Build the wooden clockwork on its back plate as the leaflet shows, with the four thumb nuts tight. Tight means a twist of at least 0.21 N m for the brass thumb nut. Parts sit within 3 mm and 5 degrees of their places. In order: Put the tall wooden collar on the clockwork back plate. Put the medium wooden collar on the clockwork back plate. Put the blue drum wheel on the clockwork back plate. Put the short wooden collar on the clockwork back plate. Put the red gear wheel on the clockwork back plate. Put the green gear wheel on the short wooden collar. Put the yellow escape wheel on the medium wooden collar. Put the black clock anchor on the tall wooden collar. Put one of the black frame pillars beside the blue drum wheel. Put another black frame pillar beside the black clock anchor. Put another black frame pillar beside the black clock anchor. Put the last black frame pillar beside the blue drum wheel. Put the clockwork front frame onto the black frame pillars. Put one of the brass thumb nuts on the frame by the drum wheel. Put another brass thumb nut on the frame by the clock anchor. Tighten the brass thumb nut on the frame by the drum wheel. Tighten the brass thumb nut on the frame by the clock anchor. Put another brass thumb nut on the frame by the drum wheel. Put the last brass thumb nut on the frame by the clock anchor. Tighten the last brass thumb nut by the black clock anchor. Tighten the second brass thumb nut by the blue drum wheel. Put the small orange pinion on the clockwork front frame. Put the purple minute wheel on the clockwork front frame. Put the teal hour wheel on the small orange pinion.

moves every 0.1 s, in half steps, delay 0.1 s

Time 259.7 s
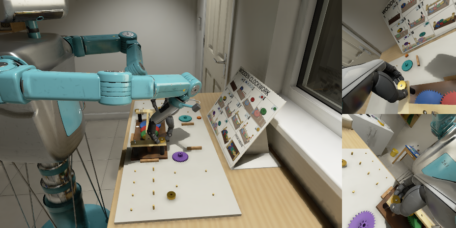C527 R488619430500600500403500477020t515529624i524564625m506565625e458556397 L483619497500600500417500445020t515470623i524434625m506434625e442553552

R498498501500520500500t502527489i498487496m499486494 L501498502500520500500i498514496e492488516
R498498501500534500500m500485494 L501498502500534500500t502474490m500514495
R497500500500554500500 L500500500500556500500
R500500500500572500500e498500445 L500500500500572500500
R500500500500580500500 L500500500500572500500e463486548
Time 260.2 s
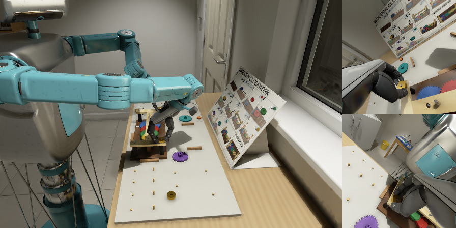C527 R487619430500600500401500510018t516531624i524563624m507565624e458557389 L483619497500600500403500476018t516469624i523436625m505436625e437551560

R500500500500582500500 L500500500500564500500
R500500500500582500500 L500500500500562500500
R498498501500582500500 L500500500498560501500
R500498503502580499500e475490420 L500500500498560501500
R501498502503574500500 L499500498500560500500e487478512
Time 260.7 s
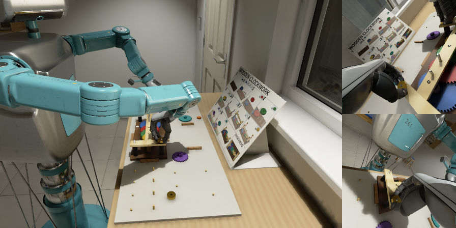C527 R487619430500600499435501576018t515531624i524563624m507565625e453556368 L483619497500600500406500535018t516469624i523436625m505436625e429548569

R501498502503548500500 L497500500500562500500
L499500498498556501500t501473489
L502500499497534500500
L502498499499514498500
hold
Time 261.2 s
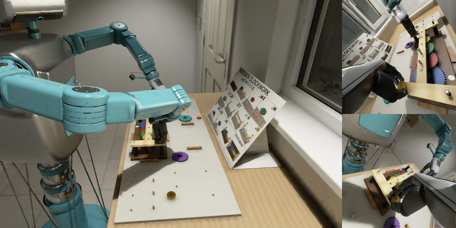C527 R487619430500600500460500591018t515531624i524563624m507564625e450555362 L483619497500600500430500571018t516470624i523437625m505436625e428544570

hold
R500498503500504500500 L499500498501504502500
R500498503500520500500 L499500498501520502500
R500498503500542500500 L499500498502540499500
R500500500500564500500t502528489i498490497e476476460 L500500497502556499500e506540501
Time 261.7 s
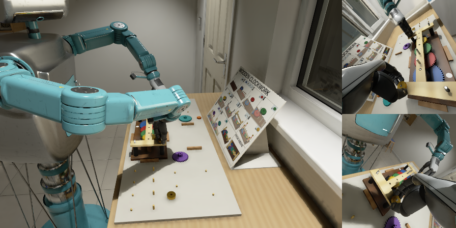C527 R487619430500600500466500594018t515530624i524563624m507564624e449555361 L483619497500600500435500576018t516470624i523437625m505436625e428544570

R501500502500578500500 L500500497500566500500t500473489i499512496m500512495e506566498
R501498502500574500500 L499500498498572501500
R501498502500564500500 L499500498498574501500
R501498502500540500500 L499498498500554500500
R501498502502516499500 L498498497500526500500
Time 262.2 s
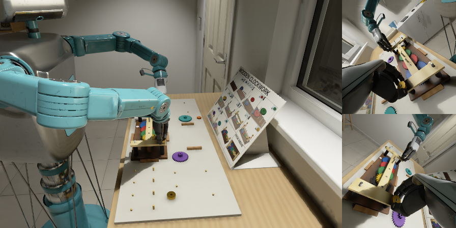C527 R487619430499600499531501595018t515530624i523563625m507564625e443545352 L483619498500600500494500600018t516469624i524437625m505436625e432556566

hold
hold
hold
R501498502498516501500
R501500502498536501500 Lt498473489i498511496
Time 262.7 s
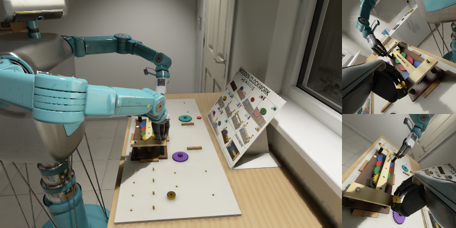C527 R487619430499600500536500593018t514530624i523563625m507564625e443545351 L483619498501600500500500600018t516470624i524437625m505436625e432557566

R501500502500550500500e498486501
R501500502500556500500e496518491
R501500502500560500500
R503498500499568498500
R503498500499568498500
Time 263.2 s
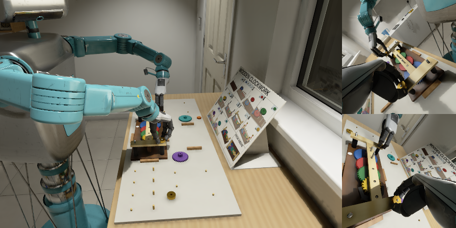C527 R487619430499600500575501566018t512531624i523562624m507565625e443544351 L483619497501600500500500600018t516469624i524437625m505436625e433557566

R504498499499544498500
R504498499t507528489i499491497
hold
hold
R503498500500506500500
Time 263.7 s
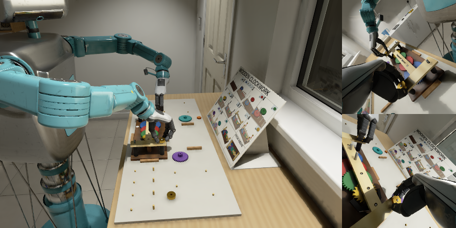C527 R487619430499600500590501544018t512531624i524562624m507565625e444547353 L483619497501600500500500600018t516469624i524437625m505436625e433557566

R503498500500524500500 Lt497473489
R503498500499544498500
R503498500497556500500e524506537
R503498500498554501500t508528489m498484493
R504498499499534498500
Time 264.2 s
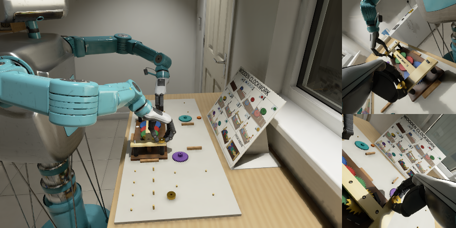C527 R487619430499600500599501514018t512531624i524562624m507566625e447549357 L483619497501600500500500600018t515469624i524437624m505436625e433557566

R503498498499514498500
hold
hold
R502498499498498501500t506521493i499494498m500489495 Lt498481493i499508497m500509496
R502498499498492501500t502506499i500498500m500497499 L499498498501498502500t499494498i500502499m500503499
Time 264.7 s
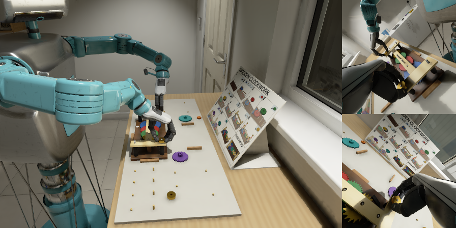C527 R487619430499600500600501504018t512531624i524562624m506565625e449549360 L483619497501600500500500600018t515469624i524437624m505436625e433557566

R502498496500480500500t500499500i500501500m500501500 L502498499501494502500t500501500i500499500m500499500
R501496494500466500500t500499500i500501500m500501500 L503496500500488500500t500501500i500498500
R501498494500446500500t500499500i500502500m500502500e477486465 L503496500500480500500t500501500i500498500m500498500
R500500497500428500500t499499500i500502500m500503500 L501498502500478500500t499501500i500498500m500498500
R500500497500420500500t500494499i500506500m500506500 L500500500500486500500t499506500i500494500m500494500
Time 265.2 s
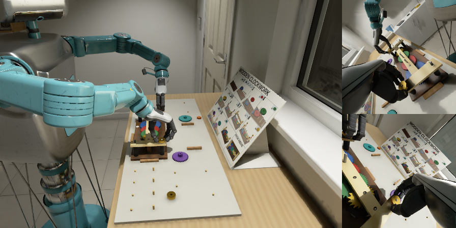C527 R487618430499600500590501544025t513527624i524565625m506568625e444547352 L484618497500600500486500599024t515473624i524434625m505433625e431555567

R500500497500420500500t501492499i499509500e486476483 L500502500500494500500t500507500i499491501
R499500498501430502500t502494500e497464502 Li499494501m501495500
R502500499501440502500i500503500 Lm501498500
R503498500502450499500t501500500 Li500501500
R501500502502470499500t501501500 Li500501500
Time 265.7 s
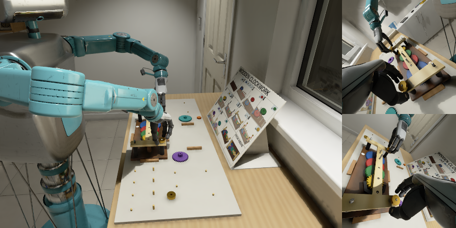C527 R487618430499600500548501588038t514520624i524573625m506573625e443542351 L484618497500600499484501599037t515479624i524427626m506427625e431555568

hold
Rm501500500
hold
Rt500503500i500497500m500497500 Lt500497500i500504500m500504500
R499502498t500508500i500492500m500491500 L500502500t500491500i500510500m500509500
Rt500511500i500489500m500488500 Lt500489500i500511500m500511500
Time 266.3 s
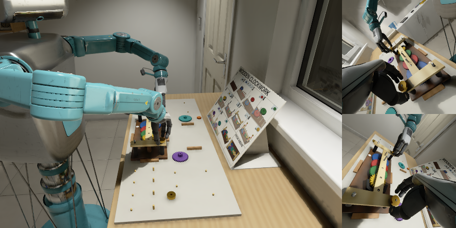C527 R487618430499600500544500590036t515521624i524572625m507572625e443543351 L484618497500600500484500599036t515479624i524428626m506428625e431555568

R500502500t500502500i500498500m500499500 Lt500490500i500506500m500505500
Rt501507498i499498499m500497498 Lt500501500i500500499m500499499
Rt502518494i498494498m499492496 L500502503t500494498i499506498m500504498
Ri499492498 Lt502482494i498512496m499511496
Rt501515496i499494498 Lt502476492i498515496m499514495
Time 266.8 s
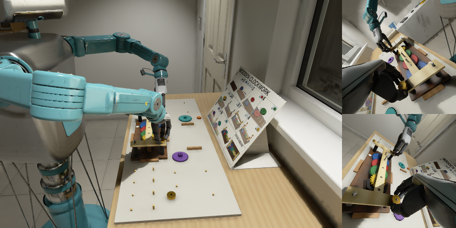C527 R487619429499600500544501590020t515530623i523565625m506565624e443543351 L484619497500600500484501599021t515471624i524435625m506435625e431556568

Rt501516495i499493498m500492497 Lt502479493m499512496
Lt502476491i498515495m500512495
Rt501518495i499491498m500490497 Lt503474489i497516494m500513494
Lt503473489
hold
L500500500t502474490
R500500500500502500500 L500500500500502500500
R500500500500508500500 L499500498502508499500
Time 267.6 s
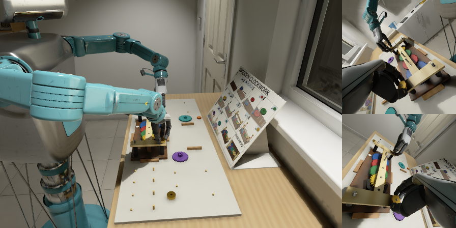C527 R487619430499600500545500589019t515530624i524564625m506564625e443543351 L484619497500600499484501599018t516470624i524437625m506437625e431556568

R500500500500518500500 L499500498500520500500
R500500500498530501500 L499500498500530500500t502475491i497515495m500512495
R498500501498540501500 L499500498500540500500e523504474
R498502501500546500500t503521492i499492497m499489495e499512496 L500500500501548502500
R500502500500550500500t505524491i498491497m499487494 L500500500500550500500
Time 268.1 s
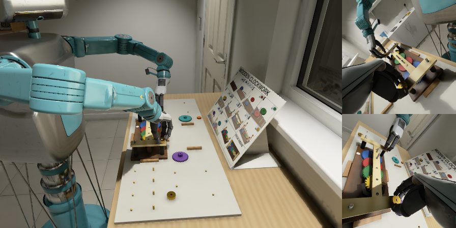C527 R487619430499600499568501573019t511530623i524562624m507565625e443542352 L484619497500600500514500599018t519470624i524436626m506437625e435557562

R500500500500544500500t508527489i498490496m499484493 L502500499500542500500t497476491
R501500502499526498500 L500500500502524499500
Rt510526490 L500500500502508499500t495476491i498515495m500510496
hold
L500500500t494476491
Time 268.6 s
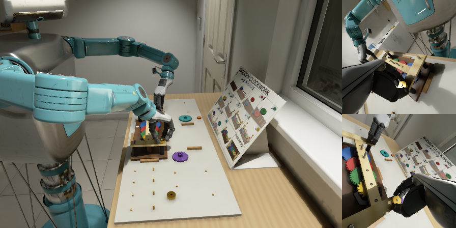C527 R487619430500600499582501558018t509531623i524561624m507566625e443545352 L484619497501600500533500594017t520470624i524437626m506438625e438559558

R502500499500506500500t512527489 L500500500500506500500t494477491
R502500499500520500500 L500500500500520500500t493477491
R502500499500532500500 L500500500500532500500
R503498500500536500500e510502515 L500500500500534500500
R503498500500532500500 L502500499500530500500
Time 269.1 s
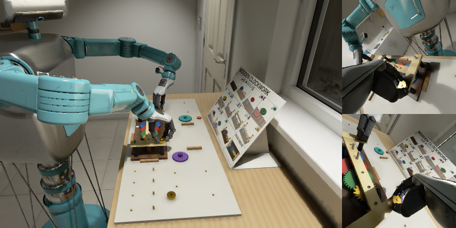C527 R487619430499600500591501541018t511531623i524562624m506566625e445546354 L484619497500600499550500587018t519470624i524437626m506438625e441560554

R503498500500518500500
Rt512527489i497489496 Lt492477490i498514495
R503498500500502500500
hold
R502500499500498500500 L500500500500506500500t492475490i498515495m500511495
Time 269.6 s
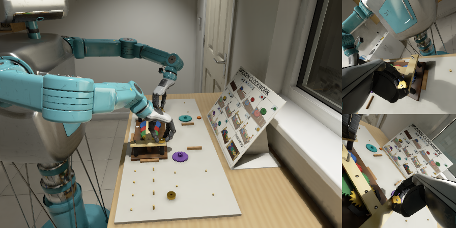C527 R487619430499600500594501534018t512531623i524562624m506565625e446546355 L484619497500600499556500583018t519470623i524437625m506438625e442560552

R502500499500488500500 L500500500500518500500
R502500499500478500500 L502500499502524499500
R503498498500474500500t512528489 L500500497502516499500
R502498496500476500500
R503500498500486500500 Lt491475490i498514495
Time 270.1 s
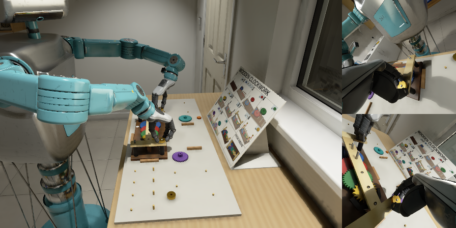C527 R487619430499600499586501550018t516531624i524563624m506564625e444545352 L484619497501600500565500576018t518470623i524437625m506438625e443560549

R502500499
Rt506527489 L502500499
hold
Rt504518494i498492498m500490497 Lt495484495i499509497m500507497
Rt501504499i500498499m500498499 Lt498496499i500502499m500502499
Rt500499500i500501500m500501500 Lt500501500i500499500m500499500
Rt500499500i500501500 Lt499501500i500499500m500498500
Rt501499500i500502500m500501500 Lt499502500i500498500m500498500
